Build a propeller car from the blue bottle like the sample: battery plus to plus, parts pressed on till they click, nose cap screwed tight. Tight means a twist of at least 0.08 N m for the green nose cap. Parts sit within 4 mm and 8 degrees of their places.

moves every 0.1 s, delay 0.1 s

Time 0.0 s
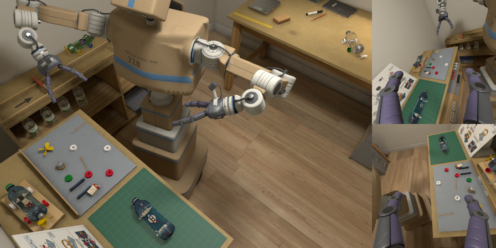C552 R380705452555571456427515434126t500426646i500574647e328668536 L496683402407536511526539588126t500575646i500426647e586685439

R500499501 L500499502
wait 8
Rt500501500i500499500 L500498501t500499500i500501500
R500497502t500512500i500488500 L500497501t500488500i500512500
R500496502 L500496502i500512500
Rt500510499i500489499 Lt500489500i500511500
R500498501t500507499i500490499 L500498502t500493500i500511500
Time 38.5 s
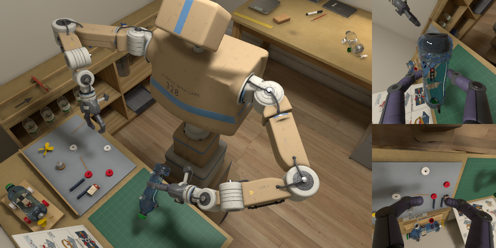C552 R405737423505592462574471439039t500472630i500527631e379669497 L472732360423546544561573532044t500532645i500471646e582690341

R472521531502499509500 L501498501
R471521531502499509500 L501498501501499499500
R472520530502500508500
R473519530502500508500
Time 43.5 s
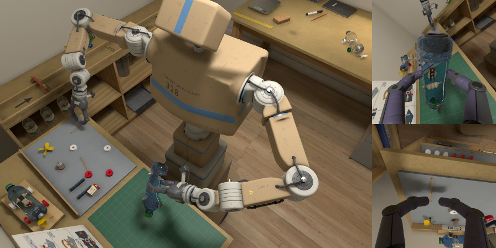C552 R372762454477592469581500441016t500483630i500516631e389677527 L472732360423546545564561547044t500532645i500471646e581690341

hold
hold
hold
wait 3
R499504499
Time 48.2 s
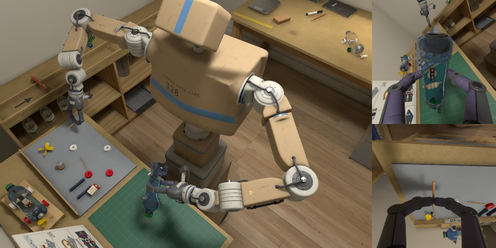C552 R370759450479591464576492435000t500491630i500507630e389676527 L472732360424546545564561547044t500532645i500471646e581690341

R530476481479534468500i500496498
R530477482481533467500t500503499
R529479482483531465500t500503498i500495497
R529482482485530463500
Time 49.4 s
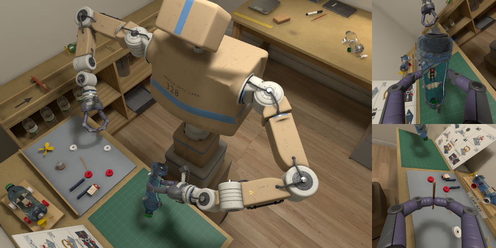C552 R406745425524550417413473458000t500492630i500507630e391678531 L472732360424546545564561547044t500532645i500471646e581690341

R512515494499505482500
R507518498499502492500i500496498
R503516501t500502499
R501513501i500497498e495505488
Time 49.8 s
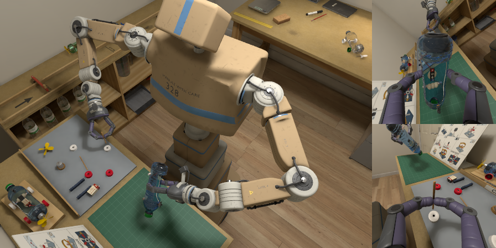C552 R411750421530539413406500467000t500492630i500507631e387683523 L472732360424546545564561547044t500532645i500471646e581690341

hold
R501501500
hold
hold
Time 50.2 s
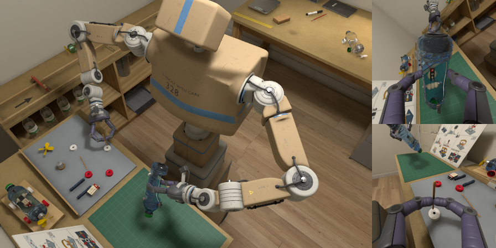C552 R411754421530538413406500467000t500492630i500507631e386684520 L472732360423546545564561547044t500532645i500471646e581690341

hold
hold
R501499500
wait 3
R500500501
R500502501
R499504500501500500500
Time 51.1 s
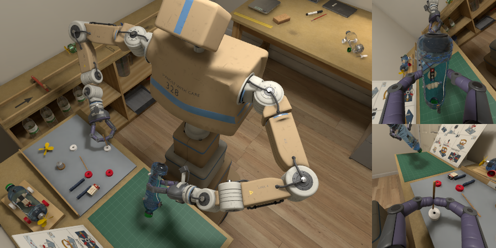C552 R411755421530539413406500467000t500492630i500507631e386685520 L472732360424546545564561547044t500532645i500471646e581690341

R499505500
R499504500
R499503501
R500501501
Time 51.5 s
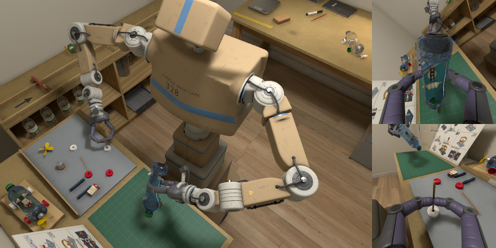C552 R410757421530539413406500467000t500492630i500507631e385685518 L472732360424546545564561547044t500532645i500471646e581690341

hold
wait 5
R501500500
R501501500
R502502501499500500500
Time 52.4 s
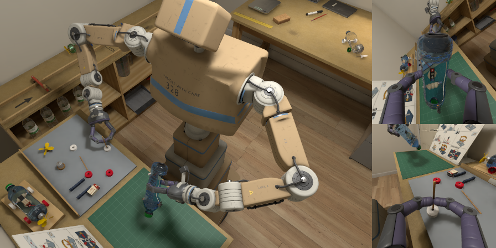C552 R410758421530539413406500467000t500492630i500507631e385686518 L472732360424546545564561547044t500532645i500471646e581690341

R502503501
R501503501
R501502500
hold
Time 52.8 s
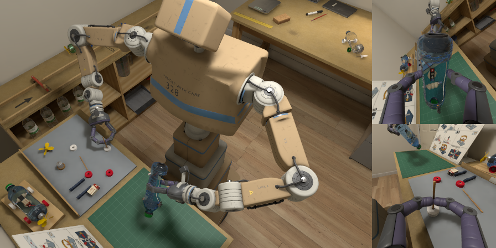C552 R410759421530539413406500467000t500492630i500507631e385687517 L472732360424546545564561547044t500532645i500471646e581690341

hold
hold
Rt500501499i500498499
Rt500500499i500499500
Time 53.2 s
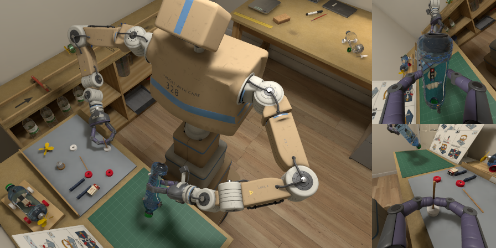C552 R410760421530539413406500467000t500492630i500507631e385687517 L472732360424546545564561547044t500532645i500471646e581690341

Rt500498500i500502500
Rt500493500i500507500
Rt500492501i500510500
hold
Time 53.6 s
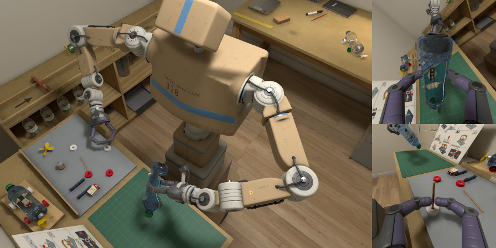C552 R410760421530539413406500467006t500487630i500510630e385687517 L472732360424546545564561547044t500532645i500471646e581690341

hold
Rt500499500
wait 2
R501494500
R501487500
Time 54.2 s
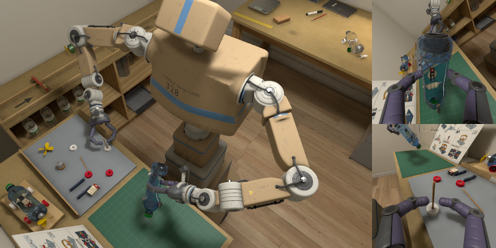C552 R410760421530539413406500467017t500483630i500517631e385687517 L472732360424546545564561547044t500532645i500471646e581690341

R501479500
R502473499499500500500
R503471497498500499500
R503474496498500499500
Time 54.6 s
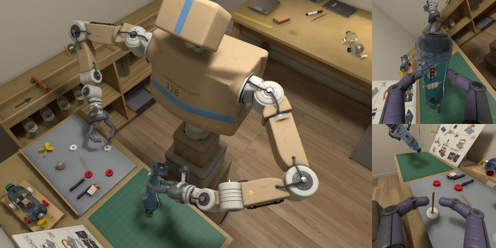C552 R410753421530538413405500467017t500483630i500517631e386684521 L472732360424546545564561547044t500532645i500471646e581690341

R502483497
R502492499499500500500
hold
R501498501
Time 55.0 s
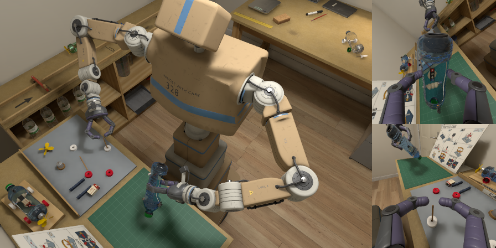C552 R410746419530536412405500468017t500483630i500517631e387682524 L472732360424546545564561547044t500532645i500471646e581690341

hold
hold
Lt500485496i500524492
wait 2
Rt500506500i500495500
hold
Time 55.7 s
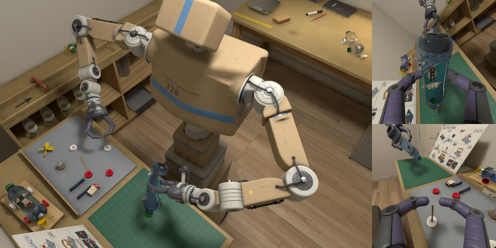C552 R410746419530536412405500468017t500483630i500517631e388682524 L472732360424546545564561547044t500533645i500471646e581690341

Ri500495500
Rt500503500i500495500
Rt500503500i500495500
Rt500503500i500495500
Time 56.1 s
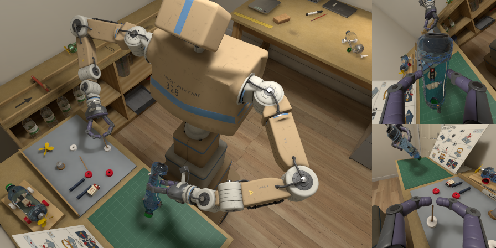C552 R410746419530536412405500468006t500489630i500511631e387682524 L472732360424546545564561547044t500533645i500471646e581690341

Rt500504500i500495500
Rt500504500i500496500
R501500501t500502499i500496498
R501502501500499500500t500504497i500492495
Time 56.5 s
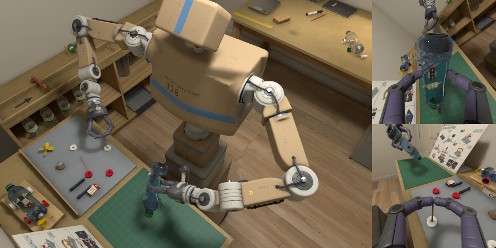C552 R410746419530536412405500468000t500493631i500507631e387682524 L472732360424546545564561547044t500533645i500471646e581690341

R502504502t500502498i500495497
R502504501i500496498
R502503500
R501502500t500501499i500497498
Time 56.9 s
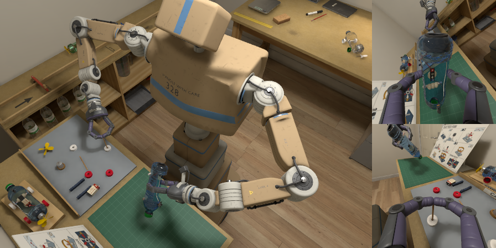C552 R410747420531536412406500467000t500493630i500505631e387682523 L472732360424546545564561547044t500533645i500471646e581690341

R501501500
Rt500502498i500496497
R501500501t500503499i500496498
hold
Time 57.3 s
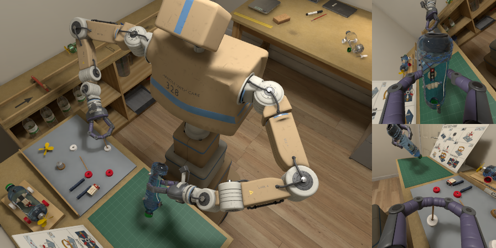C552 R410748420531536412406500467000t500494629i500504629e387683522 L472732360423546545564561547044t500533645i500471646e581690341

hold
R501502501
R501504502
R501507502501500499500
R501510503
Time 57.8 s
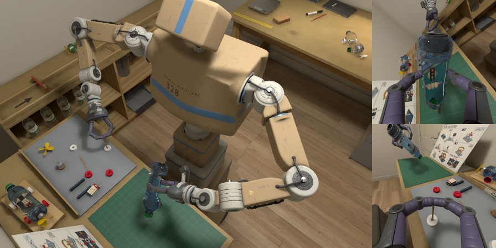C552 R411748420531535412406500467000t500494629i500504630e387683522 L472732360423546545564561547044t500533645i500471646e581690341

R500511503
R500511504
R500509503
R500507503
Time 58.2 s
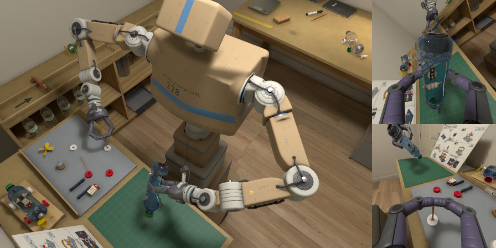C552 R411749420531535412406500467000t500494629i500505629e386683521 L472732360423546545564561547044t500533645i500471646e581690341

R500504502
R501502502
R501502501500500500500
R501502501
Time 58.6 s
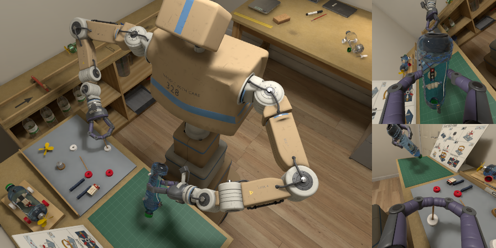C552 R411749420531536412406501467000t500494629i500505630e387683522 L472732360424546545564561547044t500533645i500471646e581690341

hold
hold
R501500502t500501499i500498499
R501498501t500500499i500499500
R501497500t500498500i500502500
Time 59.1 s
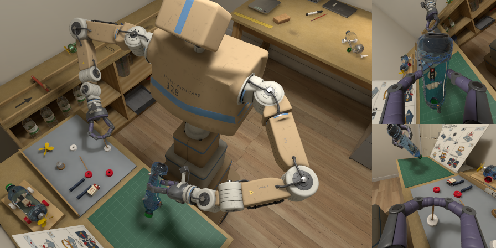C552 R410749420531536412406500467000t500494629i500505630e387683522 L472732360423546545564561547044t500533645i500471646e581690341

R502498500t500495500i500505500
R502503501t500490501i500512501
R502510502500500501500t500492501
R501519503i500507501
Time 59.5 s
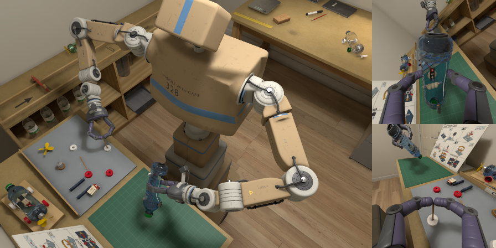C552 R411748420531536412406501467000t500490629i500507630e387683522 L472732360424546545564561547044t500533645i500471646e581690341

R501525503
R501527503501500500500
R501523502
R501516502
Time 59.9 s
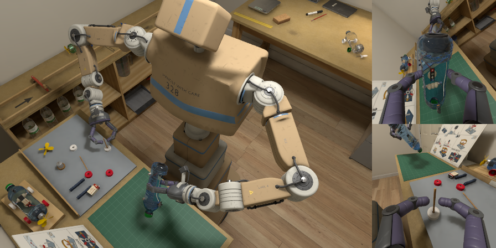C552 R411759421531536412406500466016t500484630i500516631e385688517 L472732360424546545564561547044t500533645i500471646e581690341

R501510501
R501505501
hold
hold
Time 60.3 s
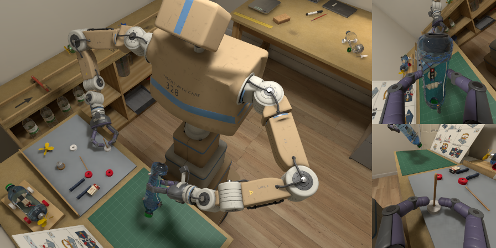C552 R411764421531537412406500466016t500483630i500516631e385691514 L472732360424546545564561547044t500533645i500471646e581690341

R501498500
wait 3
Rt500506500i500495500
hold
Rt500505500i500495500
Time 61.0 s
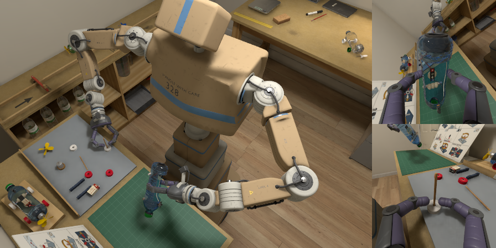C552 R411764421531537412406500467014t500485630i500515631e385691514 L472732360424546545564561547044t500533645i500471646e581690341

Rt500504500i500495500
Ri500495500
Rt500503500i500495500
Rt500504500i500495500
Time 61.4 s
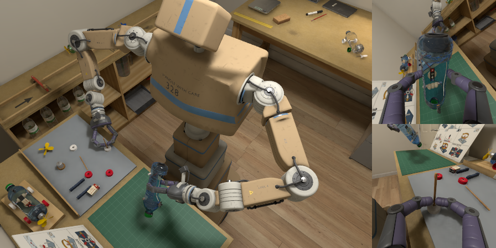C552 R411764421531537412406500467001t500491630i500509631e385691514 L472732360424546545564561547044t500533645i500471646e581690341

Rt500501499i500498499
Ri500498498
Rt500502498i500496498
hold
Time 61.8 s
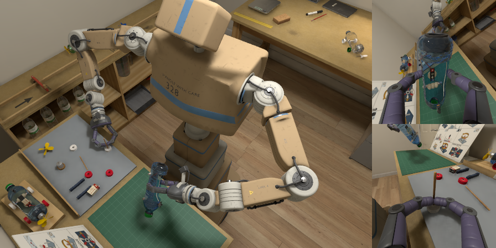C552 R411764421531537412406500467000t500492630i500507631e385691514 L472732360424546545564561547044t500533645i500471646e581690341

hold
Rt500504498i500494497
Rt500505497i500493496
R501496501
R501492501
